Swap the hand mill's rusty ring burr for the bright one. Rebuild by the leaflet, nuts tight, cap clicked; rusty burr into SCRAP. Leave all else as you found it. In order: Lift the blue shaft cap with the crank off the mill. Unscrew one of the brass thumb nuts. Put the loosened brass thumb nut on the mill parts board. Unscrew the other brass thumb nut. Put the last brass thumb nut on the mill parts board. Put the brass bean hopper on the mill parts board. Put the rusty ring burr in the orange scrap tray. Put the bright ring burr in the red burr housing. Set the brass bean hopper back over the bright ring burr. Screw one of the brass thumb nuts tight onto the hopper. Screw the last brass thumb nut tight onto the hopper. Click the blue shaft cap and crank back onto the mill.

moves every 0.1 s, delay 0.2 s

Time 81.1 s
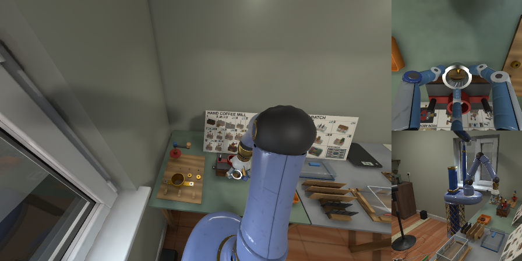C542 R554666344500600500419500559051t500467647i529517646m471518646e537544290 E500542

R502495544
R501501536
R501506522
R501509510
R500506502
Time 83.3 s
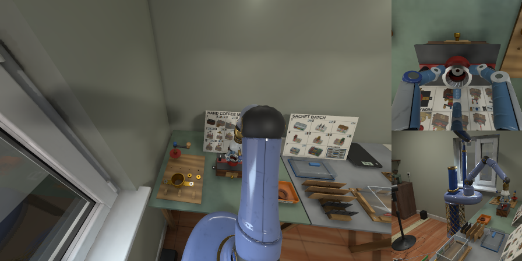C542 R555667369500600500419500559051t500467647i529517646m471518646e537554306 E500542

hold
hold
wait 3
R500500500t500511497i488492496m512492496
R500501500t500501500i499499500m501499500
Rt500499500i501500500m499500500
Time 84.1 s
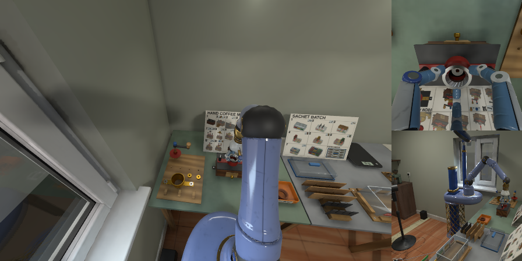C542 R555667368500600500419500559051t500467647i529517646m470517646e537554306 E500542

Rt500499500i501501500m499501500
Rt500499500i501501500m499501500
R500498500t500498500i502501500m498501500
R499489500t500491499i507504500m493504500
R496481499t500486499i512506500m489506500
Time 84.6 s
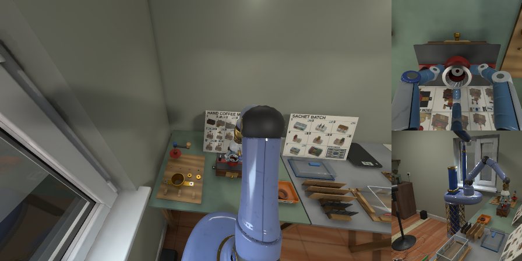C542 R555667368500600500419500559056t500464647i531519646m468518647e538554306 E500542

R482479494500503500500t500484500i515508500m486508500
R466483489500507500500t500486500i513507500m488507500
R455487486500509500500t500492500
R450491485499509500500
R448495484499509500500
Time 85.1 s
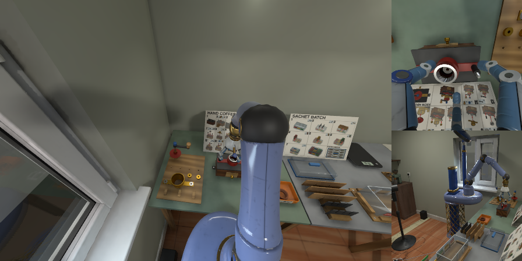C542 R545659365500600501423500564093t500445647i547527646m453527647e534550300 E500542

R448498484499509500500
R448500484500509500500
R448504484500509501500
R448509485500510501500
R449512485500510501500
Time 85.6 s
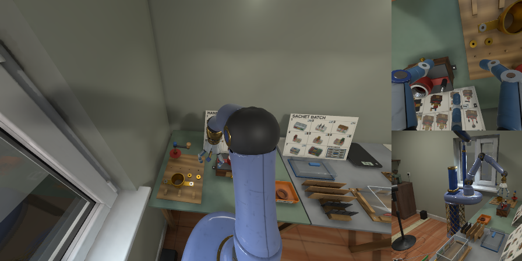C542 R517657357501600500435500576097t500443647i549529646m451528647e524546292 E500542

R450516485500509500500
R451519485500508500500e473509501
R452521486500508501500e471511502
R453521486500508501500
R458520487500508501500
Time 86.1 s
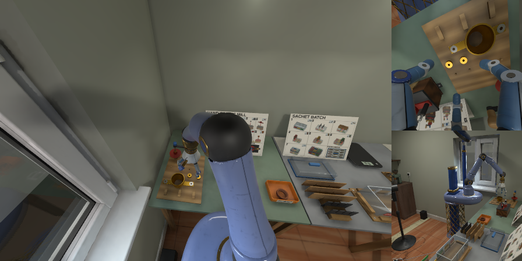C542 R490665349501600500449500586097t500443647i549529646m451528647e512548290 E500542

R464518489500507501500
R478516494
R491513498500501500500
R498508499
hold
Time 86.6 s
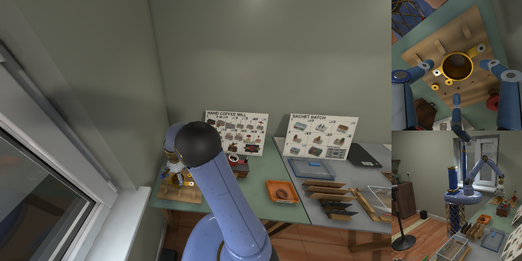C542 R472676343500600500459500591097t500443647i549529646m451528647e500555292 E500542

hold
hold
hold
R500505500t500506500i495497500m504498500
R500511500
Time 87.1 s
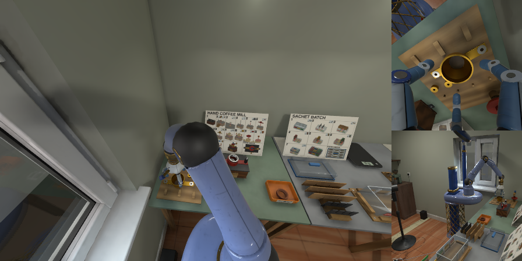C542 R472677343500600500459500591097t500443647i549529646m451528647e499556293 E500542

R499516500500499500500m504498500
R499517500t500503500i495497500m504498500
R500515500t500504500m504498500
R500510500t500504500i496497500m504497500
R500505500t500505500i496497500m504497500
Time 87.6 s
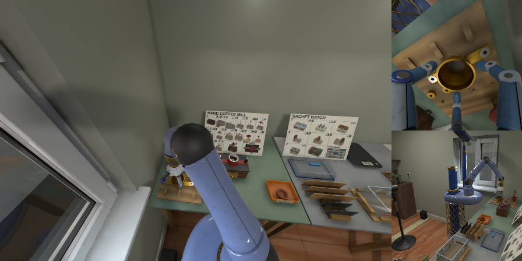C542 R471684343500600500458501591085t500450647i543525646m456526647e497559295 E500542

Rt500505500i496497500m504497500
Rt500499500i496498500m504498500
Rt500499500i500500501m505498500
Rt500509499i490494499m510495499
Rt500519497i479488495m520489495
Rt500526494i471483489m528484490
hold
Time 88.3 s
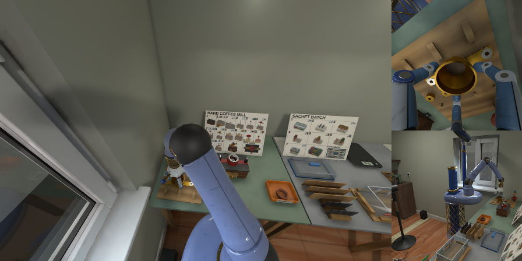C542 R471686343500600500458500591073t500454647i538522647m462522647e496560297 E500542

hold
R500497500i473483490
R501493500
R503486500
R508480502
R519477506
R530476509
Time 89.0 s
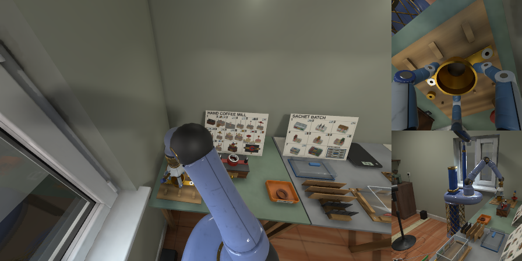C542 R472683343500600500458500591072t500455647i537522647m462522646e497559295 E500542

R539476512
R543477513
R544477513
R544477513i473482490m527483491
R544477513500500500500
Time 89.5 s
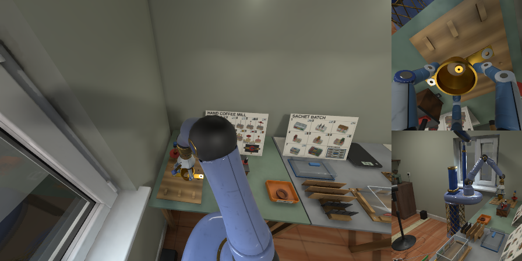C542 R488671348500600500458500591072t500455647i537522647m462522646e509551293 E500542

R544477514500501500500
R545478514
R545479514
R545480514
R545480514
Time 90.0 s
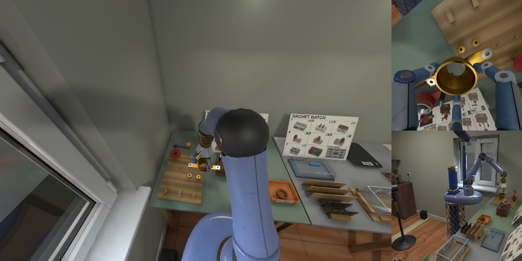C542 R512659356499600500459500591072t500455647i537522647m462522646e521546291 E500542

R546482514
R547484514i474481490m526483491
R547488514e510504511
R545491514
R537498512
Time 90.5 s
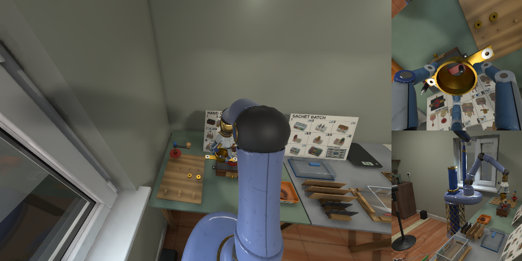C542 R537649363500600500459500591072t500455647i537522647m462521646e529546292 E500542

R528505509
R516509504
R506508502
R501505500
hold
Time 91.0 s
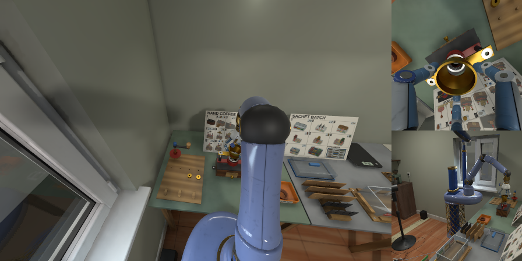C542 R554650369500600500459500591072t500455647i537521647m462521646e534549299 E500542

hold
hold
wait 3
R500501500500501500500
R500503500
R499504500
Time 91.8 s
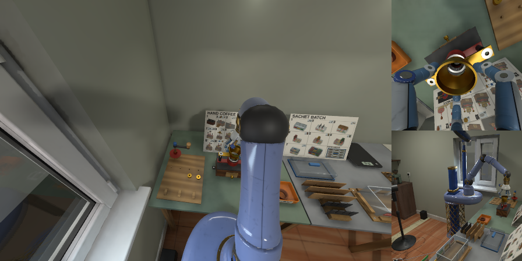C542 R555651369500600500459500591072t500455647i537521647m462521646e534550300 E500542

R499505499
R500505499
R500505500
R500505500i474480490
R500505500
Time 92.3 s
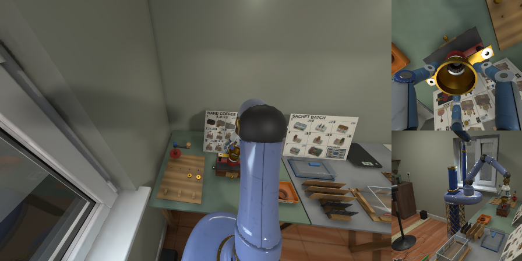C542 R555654369500600500460500591072t500455647i537521647m462521646e534550301 E500542

R500505500
R500505500
R500503499
R500501499
Rt500524494i474480489m525482491
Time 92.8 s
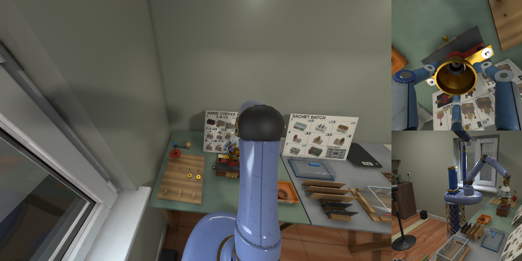C542 R555657369500600500460500591072t500455647i538521647m463521646e534551302 E500542

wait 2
R500500500t500512498i486490496m513491497
Rt500501500i500500501m501500500
R500500500500500500500t500499500i501500500m499501500
Rt500499500i501501500m499501500
Rt500498500i501500500m499501500
R500499500t500498500i502501500m498501500
R500495500t500493500i507504500m492504500
R500490500t500495500m494503500
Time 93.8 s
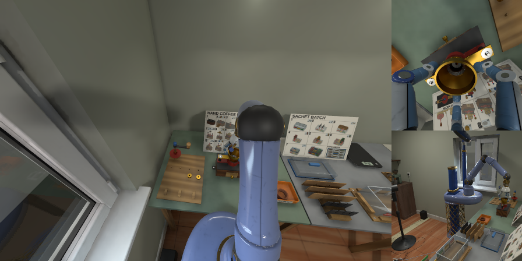C542 R555657369500600500459500591077t500452647i540522647m460523647e534551302 E500542

R500485500t500497500i504503500
R500484500
R500489500
hold
hold
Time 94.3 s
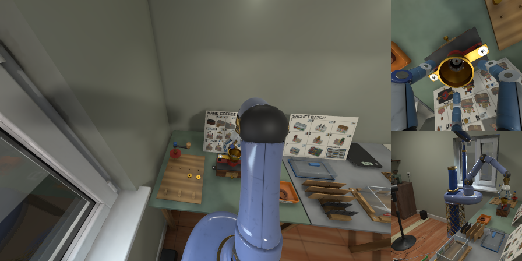C542 R554651369500600500459500591089t500447647i546526647m455526647e534550300 E500542

hold
R495494498t500506500i495498500m505497500
R487488497t500511500i491495500m510495500
R473489494t500512500i490494500m510494500
R460495492t500512500i490494500m510494500
R453505489t500512500i489494500m510494500
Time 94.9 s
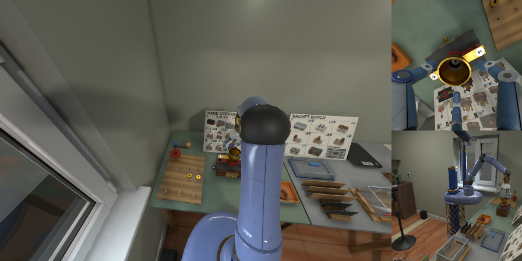C542 R552648368500600500459500591080t500452647i542524647m458524647e533548298 E500542

R452514489t500505500i496497500m504498500
R454521490t500507499i491495498m509495498
R455525490t500502500i498498500m502499500
R456528490t500503499i497498499m503498499
R458530491t500510497i488493496m512493496e479509507
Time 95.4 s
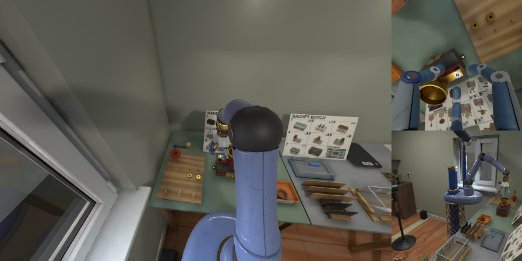C542 R529652363501600500460500591052t500466647i530517647m470517646e526547293 E500542

R459531491t500502500i498499500m501500500e477511508
R459531491t500504499i494497498m506497499
R459531491t500496502i505503502m495503503
R461532491
R465529492
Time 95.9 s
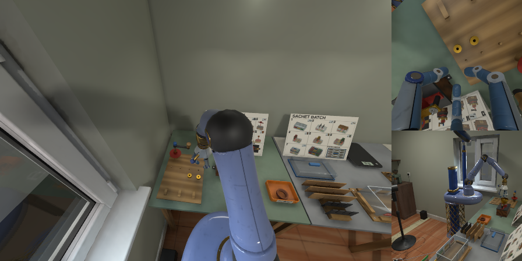C542 R506668358501600500460501591037t500473645i522513645m477513645e514552297 E500542

R471525493
R482520496
R492514499
R498507500
R500502500
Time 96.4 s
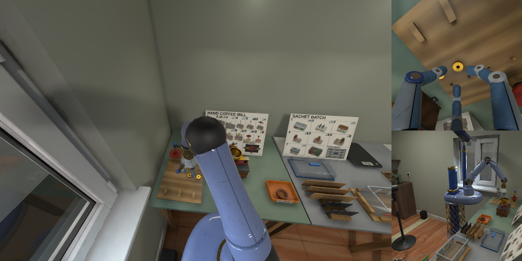C542 R489683354500600500460501591043t500470647i526515646m474515647e504559302 E500542

hold
hold
hold
R500504500t500505500i496498500m505497500
R500510500
R500515500t500505500i496498500m505497499
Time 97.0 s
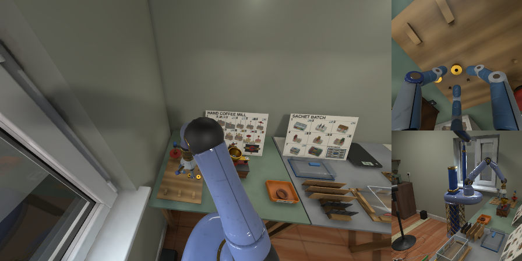C542 R488685354500600500460500591043t500470647i526515646m474515647e504560303 E500542

R500516500t500505500i496498500m505497499
R500513500t500505500i496498500m505497500
R500509499t500505500i496498500
R500504500t500505500i496498500m504498500
Rt500500499i496498500m505497500
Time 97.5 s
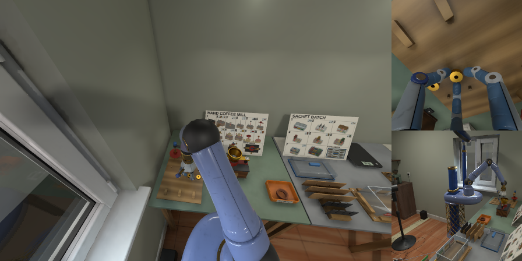C542 R488693354500600500460500591027t500479647i520512646m482511647e502564307 E500542

R500500500t500499500i496497500m501499500
Rt500501500i500499500
Rt500509497i492495496m509495495
Rt500515494i485491491m517490490
Rt500513494
hold
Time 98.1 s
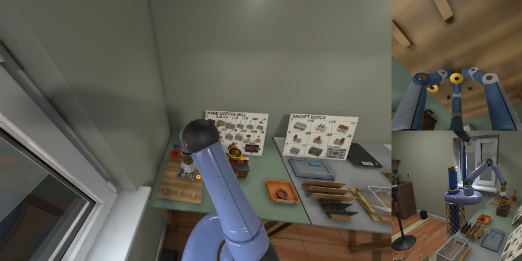C542 R488693354500600500460500591021t500482647i516509646m485509647e502565307 E500542

Rm515491492
hold
Ri485492492
R500497500
R500493500
R501484500
R503476501
